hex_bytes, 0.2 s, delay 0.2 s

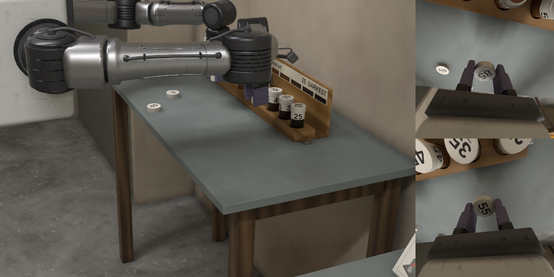R 132 598 1597, 9 100 3, 39 0 -92, 38. L 36 602 1787, 0 100 -1, 39 0 -92, 38. Base. Camera 1518, 0 41 91, 100 -1 0

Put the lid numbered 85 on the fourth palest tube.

9406107DB800800800AE598C6707B0800800800B2D800800800
